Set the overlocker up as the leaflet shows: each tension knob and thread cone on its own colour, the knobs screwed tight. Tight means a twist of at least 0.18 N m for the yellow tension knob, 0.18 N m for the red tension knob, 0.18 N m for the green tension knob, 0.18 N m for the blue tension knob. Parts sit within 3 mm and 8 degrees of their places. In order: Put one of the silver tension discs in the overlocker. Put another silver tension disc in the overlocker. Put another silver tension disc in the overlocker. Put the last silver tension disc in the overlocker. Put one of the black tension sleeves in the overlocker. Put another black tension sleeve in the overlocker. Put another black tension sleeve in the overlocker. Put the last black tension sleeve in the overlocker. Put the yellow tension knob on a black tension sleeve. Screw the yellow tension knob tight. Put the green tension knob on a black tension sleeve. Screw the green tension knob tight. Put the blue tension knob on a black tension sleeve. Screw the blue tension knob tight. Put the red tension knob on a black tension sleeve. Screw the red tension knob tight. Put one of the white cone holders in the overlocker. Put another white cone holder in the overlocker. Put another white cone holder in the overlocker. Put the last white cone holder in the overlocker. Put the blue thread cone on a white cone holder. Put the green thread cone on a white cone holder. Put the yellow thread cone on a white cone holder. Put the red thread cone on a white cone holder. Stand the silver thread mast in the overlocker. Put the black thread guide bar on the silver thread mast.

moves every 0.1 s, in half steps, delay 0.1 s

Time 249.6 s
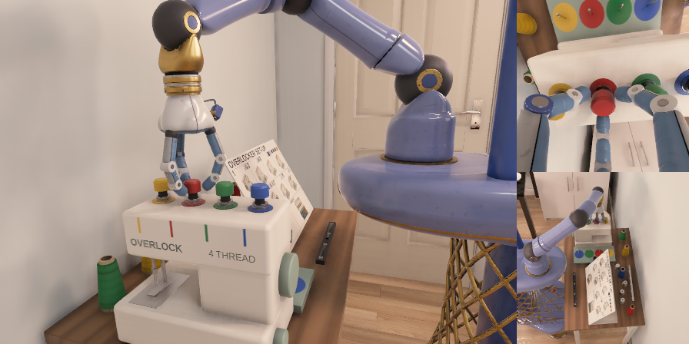C513 R475536383500600500571500430035t500474647i522513646m478513647e528447439

R502500499499386498500
R500500500500384500500
R500500500500386500500e486530521
R500500500500386500500
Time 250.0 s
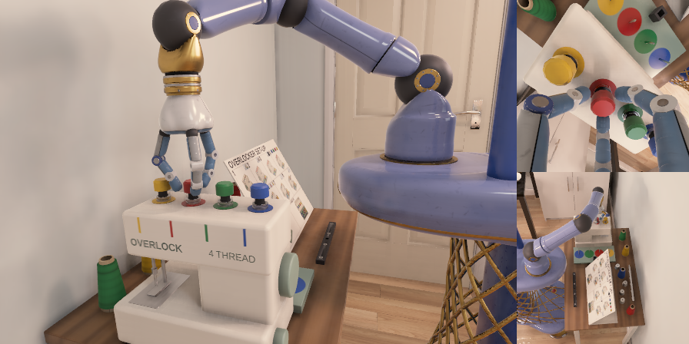C513 R475536382500600500600500509035t500474647i522513646m478513647e525453444

R500502500500386500500
R500500500500394500500
R500500500500436500500
R500500500500478500500
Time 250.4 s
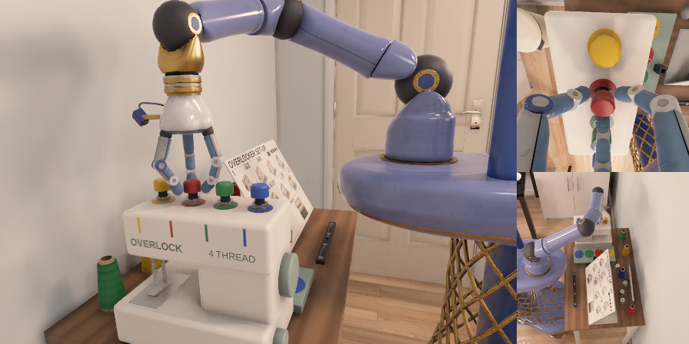C513 R475537382500600500569500572035t500474647i522513646m478513647e523457447

hold
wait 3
R501500502
hold
hold
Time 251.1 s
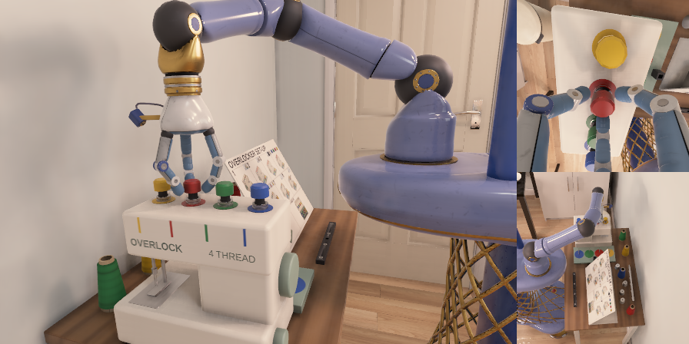C513 R475537383500600500568500573035t500474647i522513646m478513647e523457447

hold
R500500500500504500500t500506500i496498501m505497500
R500500500500508500500
R500500500500508500500t500506500i496497500m505497500
R500500500500508500500t500501500i495497500m505497500
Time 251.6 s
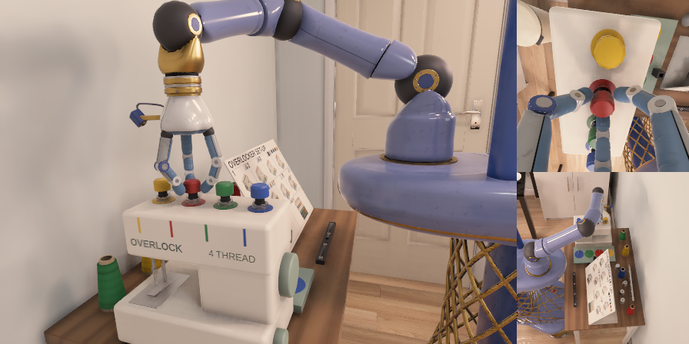C513 R475537382500600500571500570027t500479647i519511647m481511647e523457447

R500500500500512500500i495497499m501499499
R500500500500520500500t500507497i492496496m508495496e500502500
R500500500500554500500t500514494i486493492m515491492
R500500500500592500500m515490492
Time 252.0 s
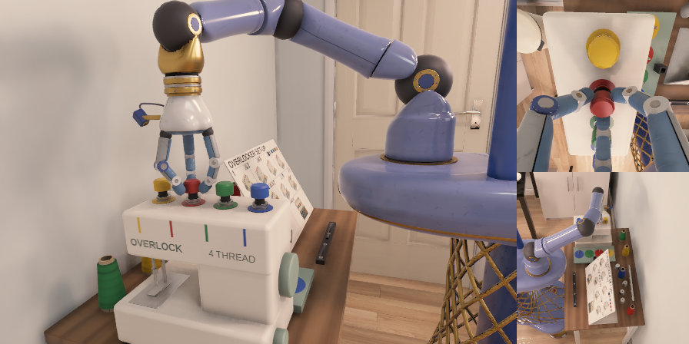C513 R475537383500600500581500559024t500480647i517509647m483511647e523456446

R502498499501610502500i486493493m516489492
R502498499501612502500t500513494i483492491m517488490e511476484
R500498500500612500500t500515493i481492490m518487489
R500498500500612500500i480492489m519486488
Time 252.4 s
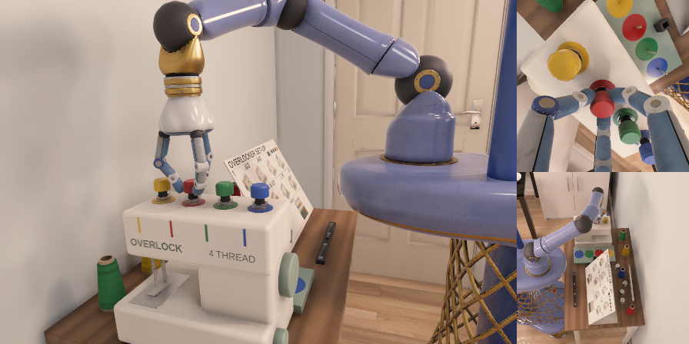C513 R475537383500600500600500493023t500481647i517508646m483511647e525452443

R500498500501612502500
R500498500501614502500
R500498500500612500500
R500498500500612500500e510482480
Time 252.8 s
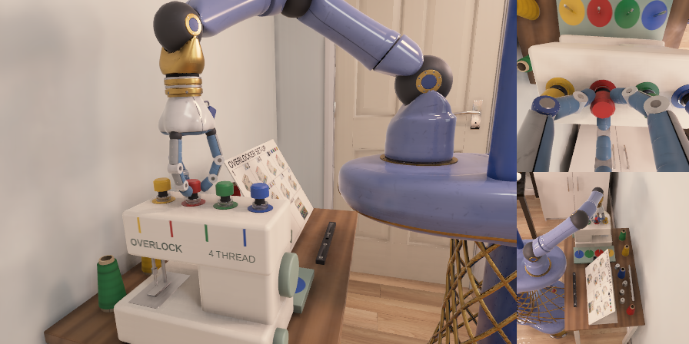C513 R475537382500600500550500414022t500481646i517509646m483511647e529445436

R498498501501612502500
R498498501501612502500
R498498501500612500500
R498498501498612501500
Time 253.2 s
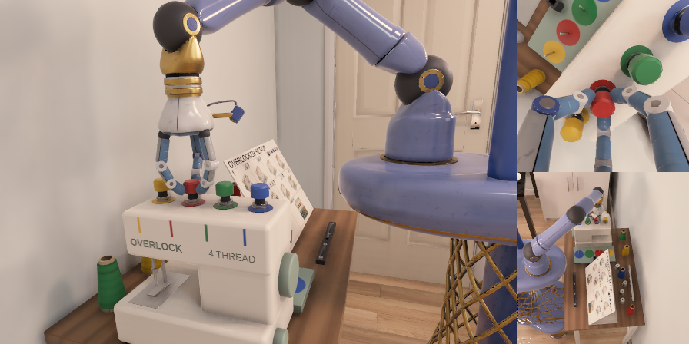C513 R475537382500600500468501405022t500481646i517509646m484511647e532441431

R499498503501612502500i480493490m518485489
R499498503501612502500
R499498503500612500500
R499498503500612500500e510490480
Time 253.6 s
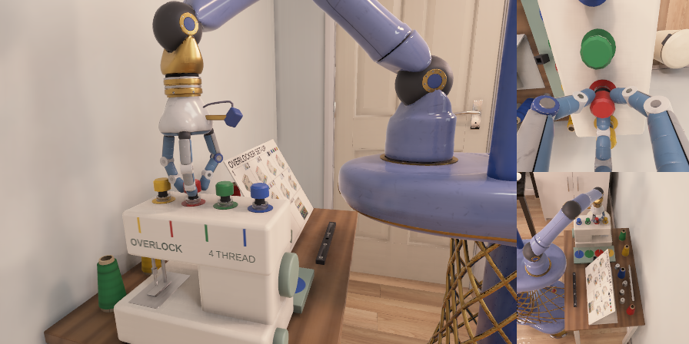C513 R475537382500600500408500462022t500481646i517509646m483510647e535438425

R499498503501612502500
R501498502501614502500
R501498504500612500500
R501498504500612500500
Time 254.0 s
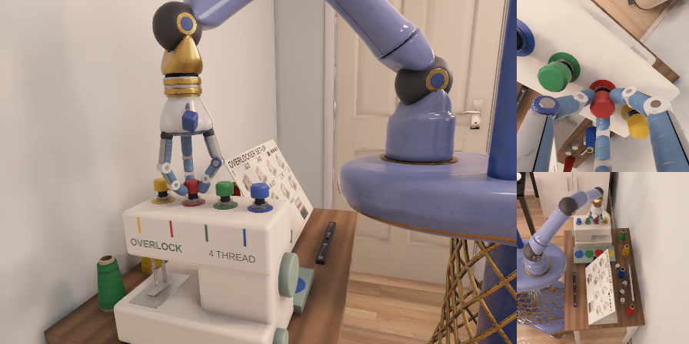C513 R475537382500600500410500544022t500481646i517509646m483510647e537436419

R501498504500612500500
R503498501500612500500i480494490m518485488
R503498501503612501500
R503498501503608501500
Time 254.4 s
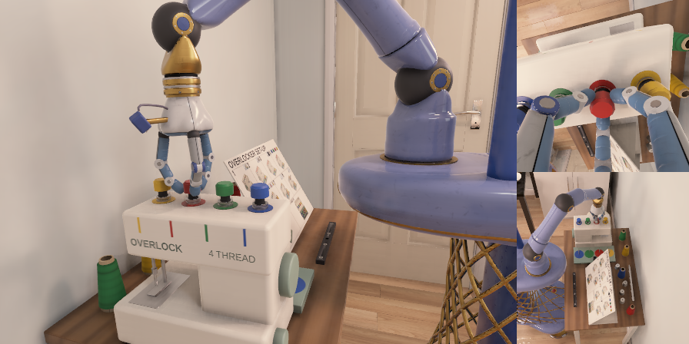C513 R475537382500600500475500597022t500481646i517509646m483510647e540435413

R503498501500578500500e507498489
R503498501500548500500
R503498501500534500500
R503498501500532500500
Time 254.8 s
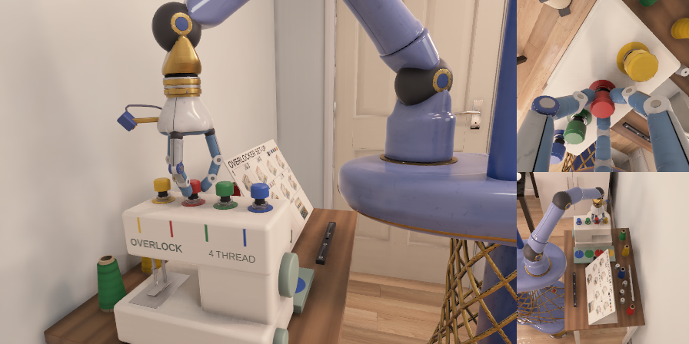C513 R475537382500600500527500596022t500481646i517508646m483511647e541435411

R503498501500534500500i478496489m517483488
R503498501500532500500
R502498499500518500500
hold
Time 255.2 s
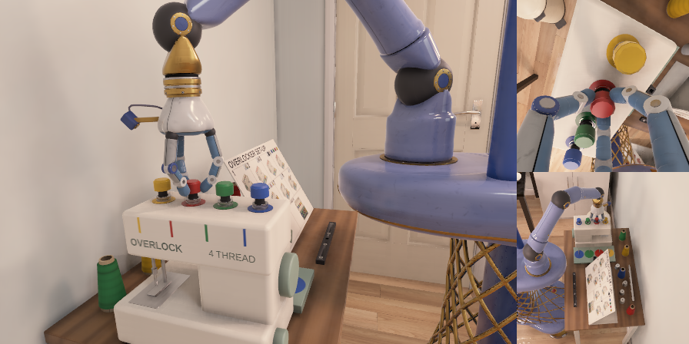C513 R475537382500600500548500588022t500481646i517508646m484511647e541435409

hold
R502498499500512500500
R502498499500520500500i477497489m516482488
R502498499500516500500
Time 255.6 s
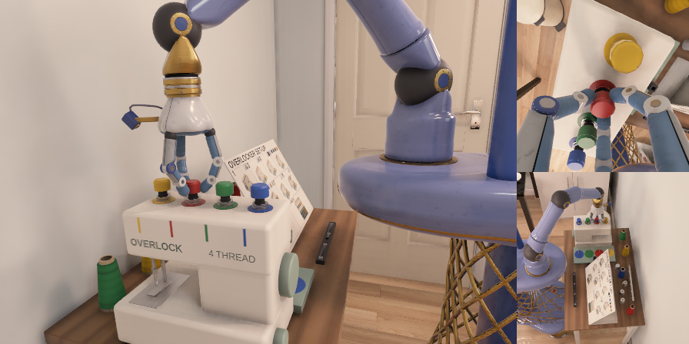C513 R475537382500600500553500585022t500481646i517508646m484511647e541435409

hold
hold
Rt500511495i484495493m513486492
R502496499t500504499i494500498m504495498
Rt500499500i500501500m499500500
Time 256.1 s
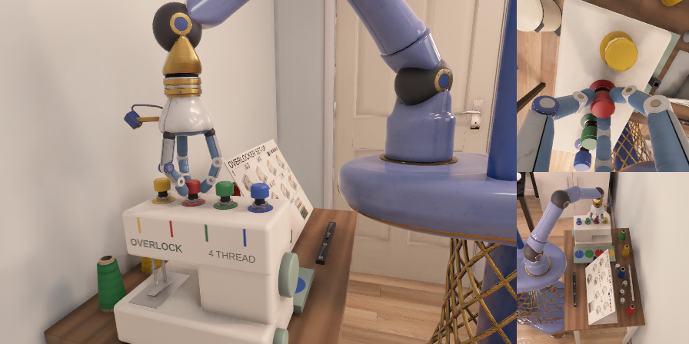C513 R475537382500600500556500583023t500481647i518508647m484511647e541435409

R502494499t500499500i500501500m499500500
R501488502t500498500i500501500m498500500
R501482504t500498499i500501499m498501499
R499464511502496499500t500495499i503503499m495502499
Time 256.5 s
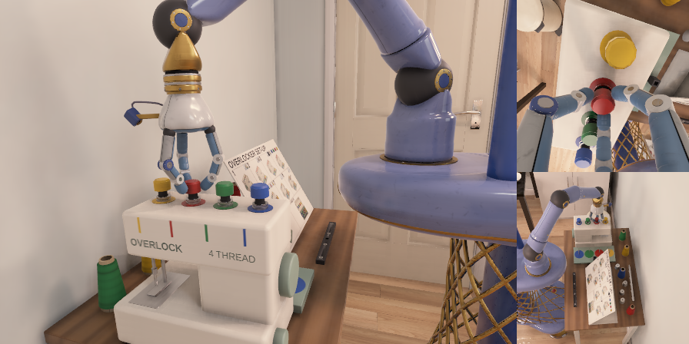C513 R475535383500600500557500582028t500478647i520509647m482512647e542434409

R495448525502490499500t500493500i506505500m493503500
R490450554500480500500t500494500i505505500
R485460583500474500500t500497500m497501500
R484478600499472498500
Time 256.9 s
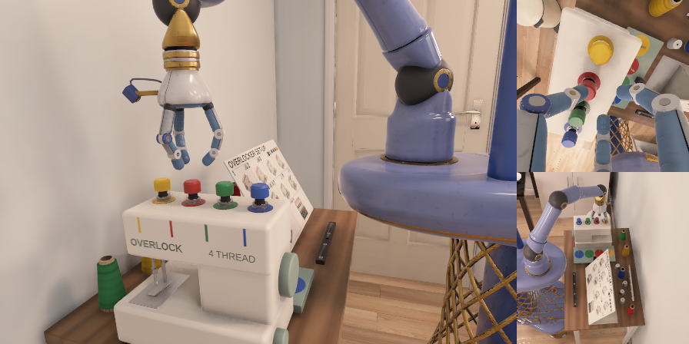C513 R473525394500600500545500589042t500471646i525514647m475515647e545430415

R482496607499470498500
R483510609500470500500
R483518609500470500500
R483530602502470499500
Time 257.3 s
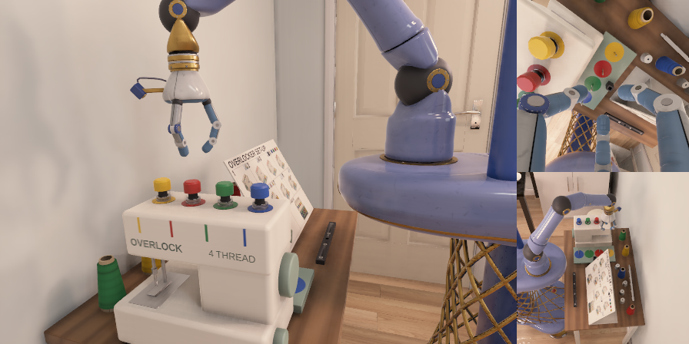C513 R470526415500600500526500597042t500471646i525515647m475515646e544430423

R482542599502470499500
R484554594500470500500
R486566585501470502500e470532550
R488582571501470502500
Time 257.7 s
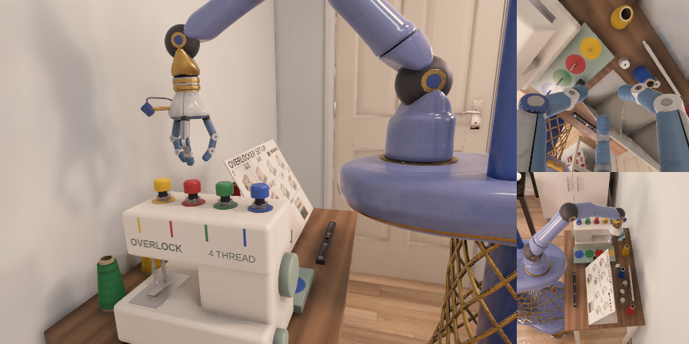C513 R466538438501600500500500600042t500471646i525515646m475515646e537436436

R490590560500470500500
R492598547500470500500
R493602538501470502500
R495606529501472502500
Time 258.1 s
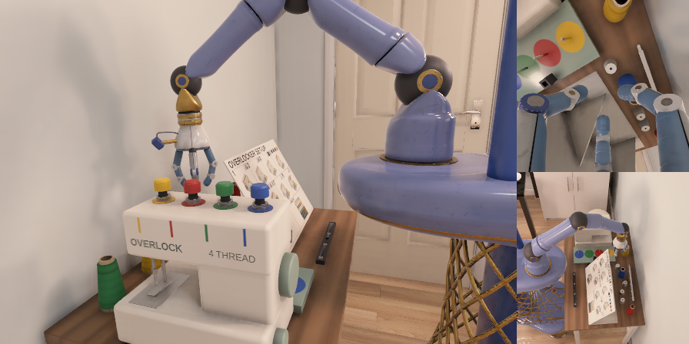C513 R464556448501600500480501598042t500471646i525515646m475515646e530445442

R496608520501476502500
R498608513501486502500
R498602507
R499586503
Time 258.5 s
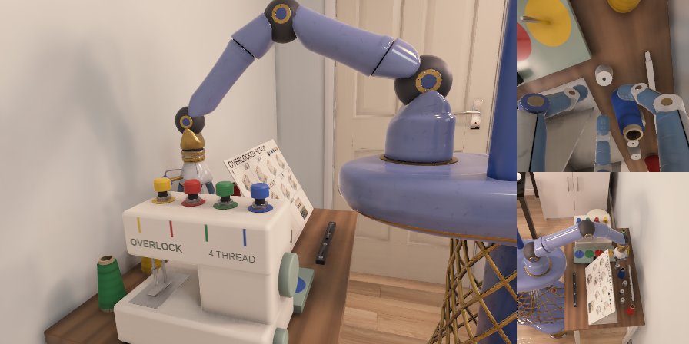C513 R463583453501600500467501594042t500471646i525515646m475515646e521463448

R500564500
R500534500501500502500
hold
hold
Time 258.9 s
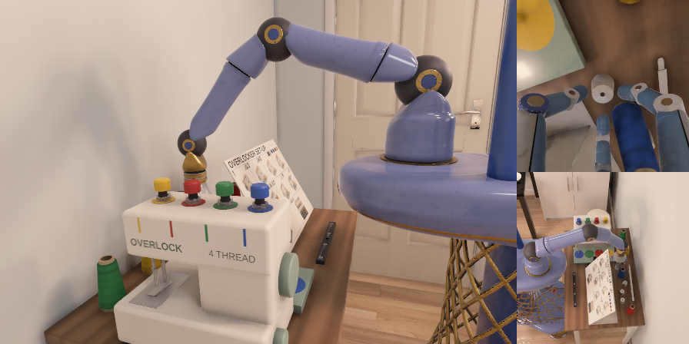C513 R463592453501600500467500594042t500471646i525515646m475515646e518469448

hold
hold
hold
R500510500
R501520502
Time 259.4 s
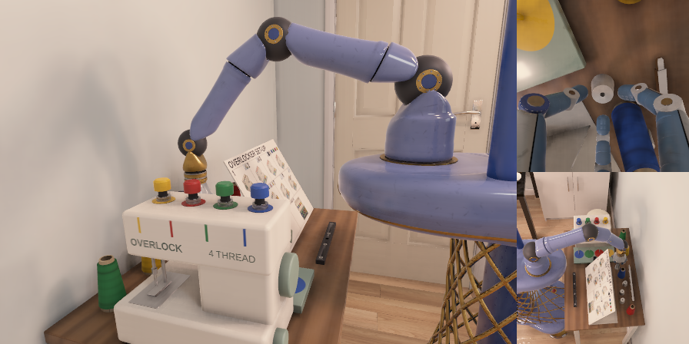C513 R463592453500600500467500594042t500471646i525515646m475515646e518469448

R501526502
R500526500
R499522498
R502516499
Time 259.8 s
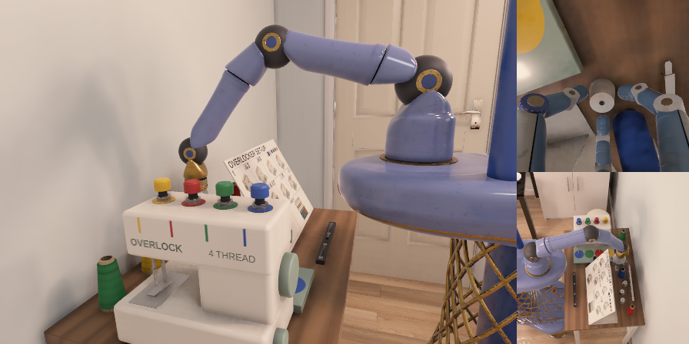C513 R463598453500600500467500594042t500471646i525515646m475515646e517474448

R500508500
hold
R500500500
hold
Rt500502500i498499500m502498500
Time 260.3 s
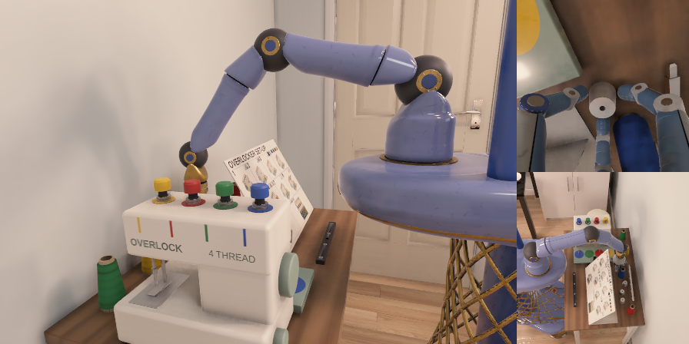C513 R463599453500600500467500594042t500471646i525515646m475515646e516475448

Rt500505500i496498500m504497500
Ri496498500
Rt500505500i496498500m504498500
Rt500505500i496498500m504498500
Rt500505500i496498500m504498500
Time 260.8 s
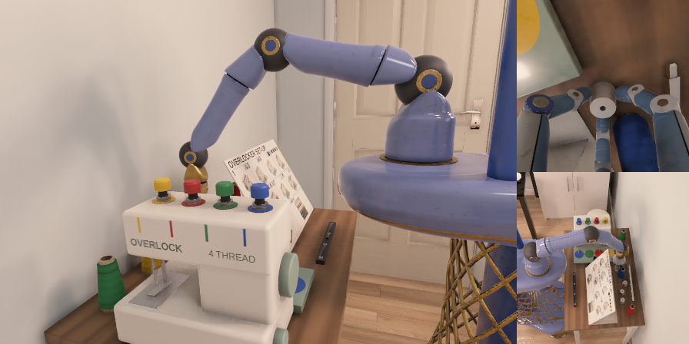C513 R463599453500600500467500594032t500477646i521512647m480512647e516475448

Rt500501500i499499500m501499500
Rt500504498i494496497m506496497
Rt500508496i489493494m512493494
Rt500511495i486492493m514492493
Ri487493494
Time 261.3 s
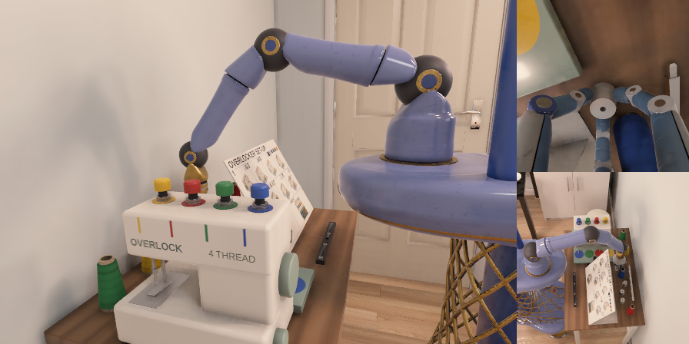C513 R463599453500600500467500594028t500479646i519511646m481511646e516475448

hold
hold
R500492500
R500482500
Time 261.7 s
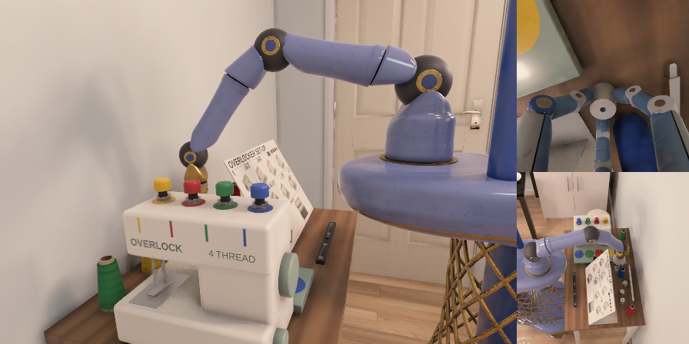C513 R463598453500600500467500594027t500479646i519511646m481511646e516474448

R502462499e510470505
R501444497500496500500e516456505
R500432494500486500500e520450502
R501434489500472500500
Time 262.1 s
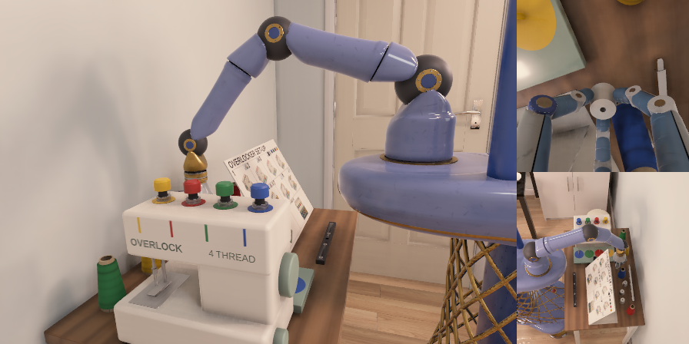C513 R463587452500600500462500593027t500479646i519511646m481511646e520465448

R501446489500458500500
R501458489499448498500
R501466485499444498500
R501468483499442498500
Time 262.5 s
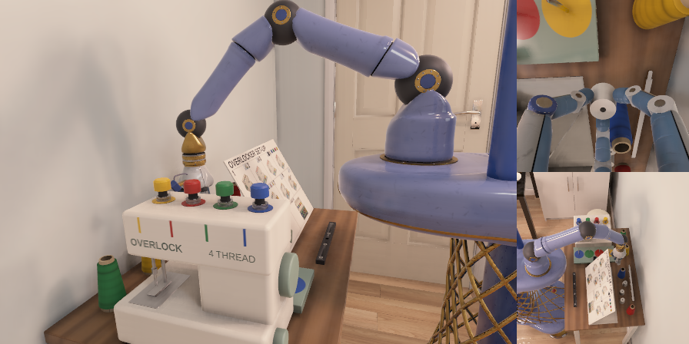C513 R463577449500600500431500572027t500479646i519511646m481511646e523459450

R500470479500442500500
R502476474502444499500
R501480472501444497500
R500484468499442498500
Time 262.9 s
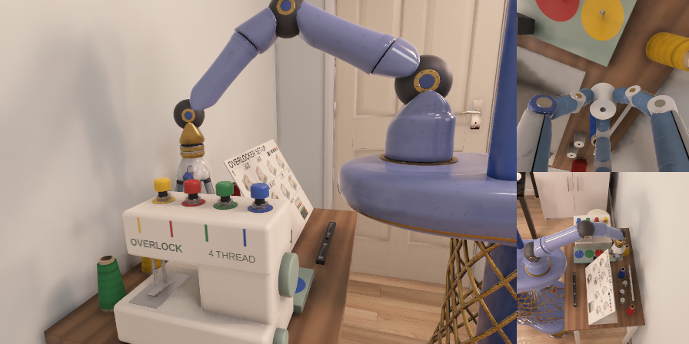C513 R464572444500600501407500536027t500479646i519511646m481511646e525455450

R501490466499444498500
R503496463500444500500
R503502463500444500500
R501504466499444498500e496510506
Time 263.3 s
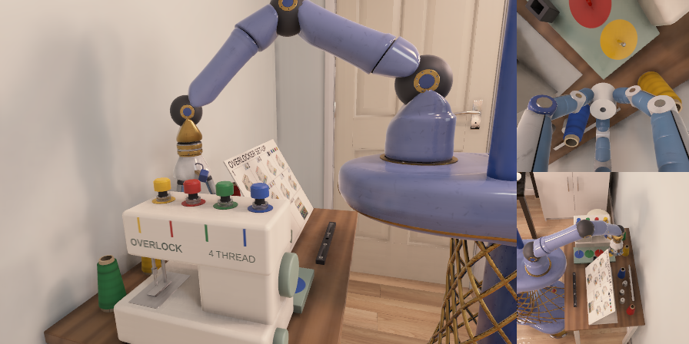C513 R464571436500600501400500493027t500479646i519511646m481511646e525455449

R501506464499444498500e496512506
R501506464500444500500
R503508463500444500500
R501510466500444500500
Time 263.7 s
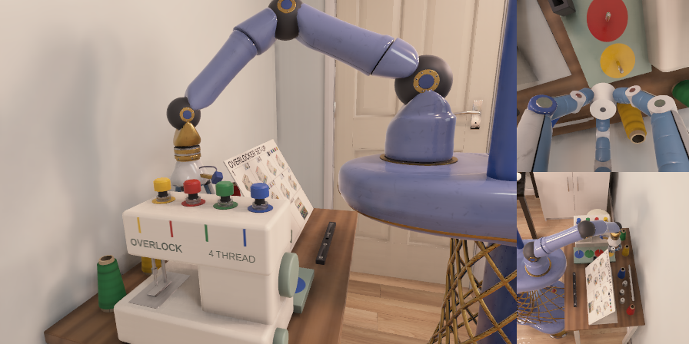C513 R464572428500600501412500452027t500479646i519511646m481511646e524457449

R501514464498444501500
R501518464498448501500
R501512477500468500500
R501504491
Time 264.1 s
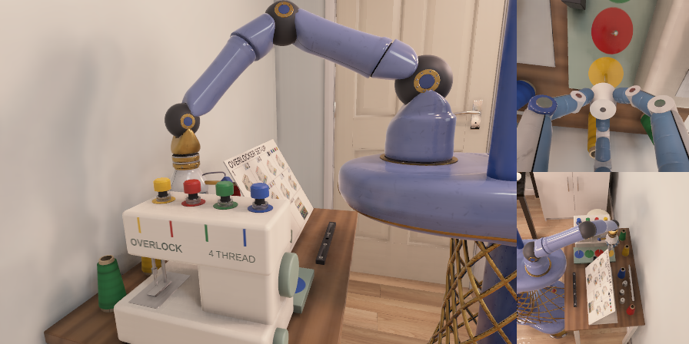C513 R464575421500600500435500424027t500479646i519511646m481511646e522461448

hold
hold
hold
R501502497
R503506497
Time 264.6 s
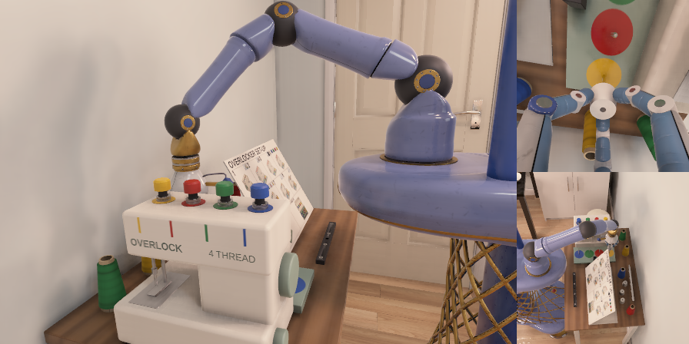C513 R465575421500600500435500424027t500479646i519511646m481511646e522461448

R503508497
R502510499
R500510500
R500510500
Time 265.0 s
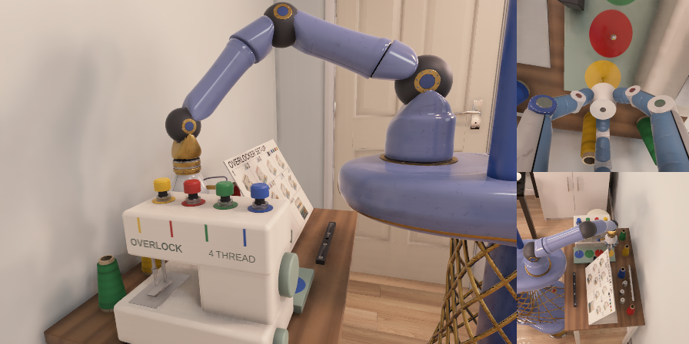C513 R465578421500600500435500424027t500479646i519511646m481511646e521462448

R500510500
R500512500
R500512500i488494495m514492493
R500510500
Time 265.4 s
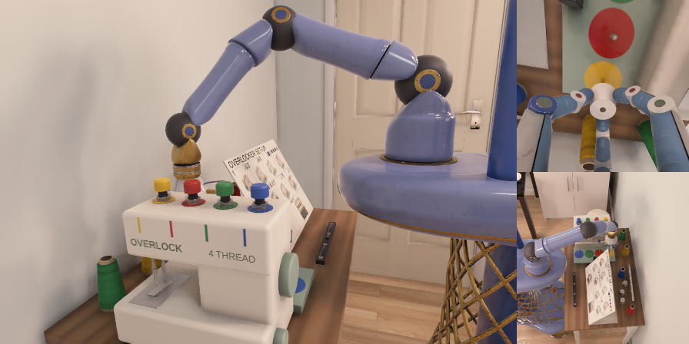C513 R465580421500600500435500424027t500479646i519511646m481511646e520463447

R500510500
R500510500
R502510499
R502510499
